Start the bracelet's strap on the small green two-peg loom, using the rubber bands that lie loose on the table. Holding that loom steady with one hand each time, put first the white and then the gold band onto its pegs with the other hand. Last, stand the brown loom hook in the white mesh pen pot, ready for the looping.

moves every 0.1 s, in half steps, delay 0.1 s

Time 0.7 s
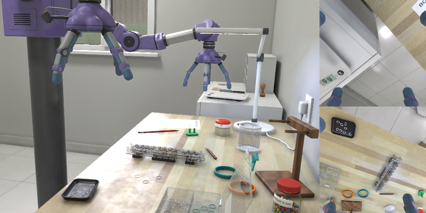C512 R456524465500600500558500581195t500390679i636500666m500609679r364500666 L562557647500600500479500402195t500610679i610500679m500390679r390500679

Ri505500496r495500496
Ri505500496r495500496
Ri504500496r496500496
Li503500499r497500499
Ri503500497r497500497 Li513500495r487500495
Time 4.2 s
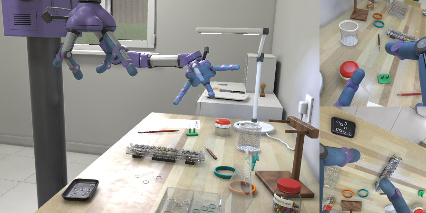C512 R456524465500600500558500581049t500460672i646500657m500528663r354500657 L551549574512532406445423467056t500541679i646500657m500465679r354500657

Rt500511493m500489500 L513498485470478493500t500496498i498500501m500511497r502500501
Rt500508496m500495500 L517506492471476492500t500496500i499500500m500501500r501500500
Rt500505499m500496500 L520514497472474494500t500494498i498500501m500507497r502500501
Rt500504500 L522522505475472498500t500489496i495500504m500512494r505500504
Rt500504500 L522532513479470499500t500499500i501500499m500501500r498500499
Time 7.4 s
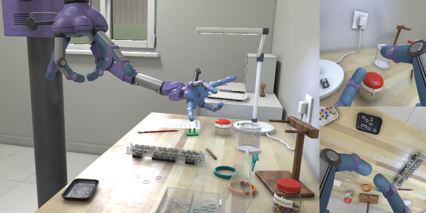C512 R457526441511599494560498580012t500484663i646500657m500516663r354500657 L563560577558494419455415474045t500532679i646500658m500468679r354500657

R504526464497502497500
R505530468498502499500
R508534473498502500500
R513542476
R514546482498502500500
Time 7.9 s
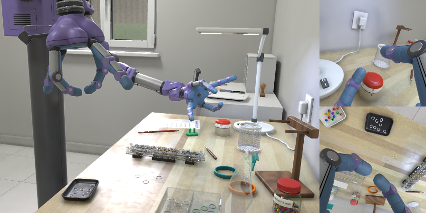C512 R458534432514599493561497579012t500484663i646500657m500516663r354500657 L563560577558494419455415474045t500532679i646500658m500468679r354500657

R514544488
R515544494499500502500
R519544502
R522546507501498504500
R526544512501498504500
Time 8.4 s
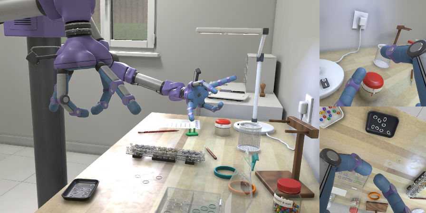C512 R462545431512599493561498579012t500484663i646500657m500516663r354500657 L563560577559494419455415474045t500532679i646500658m500468679r354500657

R529544518501498504500
R530540524501496504500
R531538527503494503500
R534536531501494506500
R535532533501496506500
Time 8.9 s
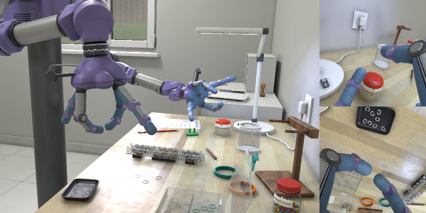C512 R470556436509600496558498582012t500484663i646500657m500516663r354500657 L563560577559494419455415474045t500532679i646500658m500468679r354500657

R535530535501494506500
R533526535501494506500
R534522537501494504500
R533518535501494504500
R528516532501494504500
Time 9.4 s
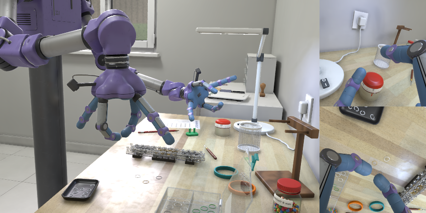C512 R479563446504600498553499585012t500484663i646500657m500516663r354500657 L563560577559494419455415474045t500532679i646500658m500468679r354500657

R528512530501494504500
R523510529501494504500
R521508526501494504500
R517506521
R514504517500496502500
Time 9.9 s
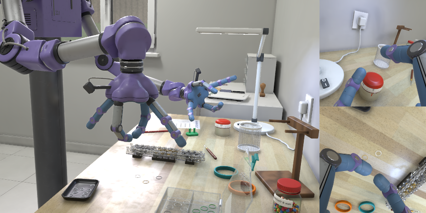C512 R485566453501600500549500587012t500484663i646500657m500516663r354500657 L563560577559494419455415474045t500532679i646500658m500468679r354500657

R509502512
R506502509
hold
hold
hold
R500520500
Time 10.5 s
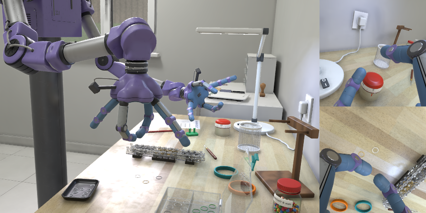C512 R487567456500600500547500588012t500484663i646500657m500516663r354500657 L563560577559494419455415474045t500532679i646500658m500468679r354500657

R498540500502500500500
R498556500
R500560500
R500552502
R498538500
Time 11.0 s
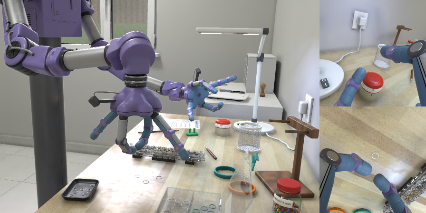C512 R487577456500600501547499588012t500484663i646500657m500516663r354500657 L563560577559494419455415474045t500532679i646500658m500468679r354500657

R498520499
hold
hold
hold
R502514500
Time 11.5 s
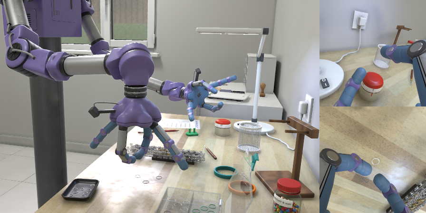C512 R487582456500600501547499588012t500484663i646500657m500516663r354500657 L563560577558494419455415474045t500532679i646500658m500468679r354500657

R502528501
R503540503
R502544501
R500540500
R500530500
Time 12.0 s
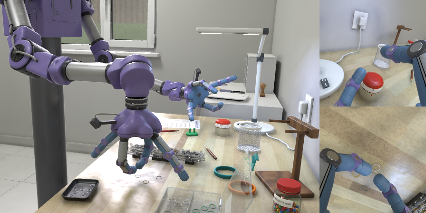C512 R487591456500600501547499588012t500484663i646500657m500516663r354500657 L563560577559494419455415474045t500532679i646500658m500468679r354500657

R500520500
R500514500
R500508500
R498506500
hold
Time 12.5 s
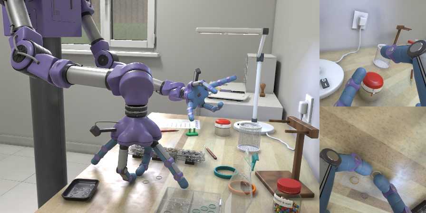C512 R487595456500600501547499588011t500484663i646500657m500515663r354500657 L563560577559494419455415474045t500532679i646500658m500468679r354500657

hold
R500504500
R500506500
hold
R498506500
Rt500499501
hold
Rm500501501
R498504500
R498498500m499501502
R500494500
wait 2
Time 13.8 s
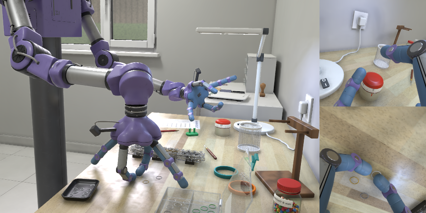C512 R487595456500600500547500588012t500484663i646500657m499516663r354500657 L563560577558494419455415474045t500532679i646500658m500468679r354500657

R500506500m501500499
R500508500
R500506500
R500506500
Rt500505500m500495500
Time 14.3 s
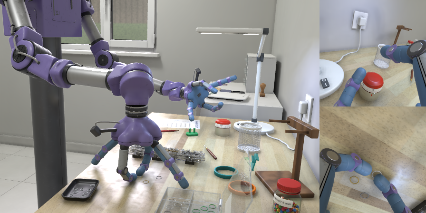C512 R487595456500600500547499588012t500484663i646500657m500516663r354500657 L563560577559494419455415474045t500532679i646500658m500468679r354500657

hold
Rt500505500m499500500
Rt500505500
hold
Rt500504501
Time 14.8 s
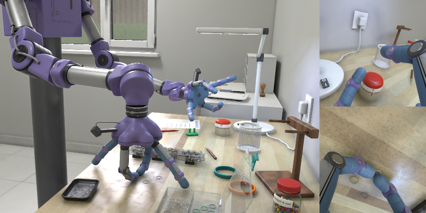C512 R488595456500600501547499588003t500492662i646500657m500515662r354500657 L563560577558494419455415474045t500532679i646500658m500468679r354500657

Rt500504501m500501501
Rt500504501
Rt500500499m500498499
R498504500t500502496i495500504m500492495r505500504
Rt500505494i492500506m500487492r508500506
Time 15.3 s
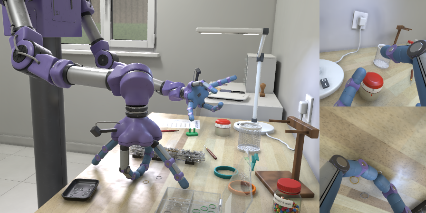C512 R488595456500600501547499588000t500497662i646500658m500515662r354500658 L563560577558494419455415474045t500532679i646500658m500468679r354500657

Rt500507495i492500506m500488492r508500506
Rt500506495i492500506r508500506
Ri492500506r508500506
Ri492500506r508500506
Ri492500506r508500505
Rr508500505
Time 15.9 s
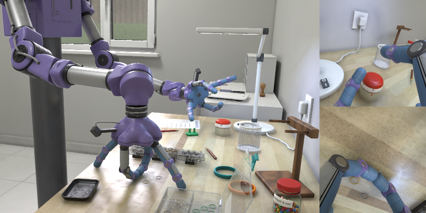C512 R487595456500600500547499588000t500497661i638500663m500512661r362500664 L563560577558494419455415474045t500532679i646500658m500468679r354500657

R498500500i492500505r508500505
R498496500i492500505r508500505
R498492500i492500505r508500505
R500486500i492500505r507500505
R500478500i492500505r506500504
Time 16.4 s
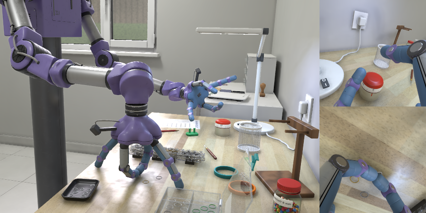C512 R487594456500600500548500588000t500497661i632500667m500512661r369500668 L563560577558494419455415474045t500532679i646500658m500468679r354500657

R500470500i492500504r506500504
R500466500i493500504r507500504
R502466500i494500503r507500504
R502478500i495500503r507500504
Ri495500503r506500503
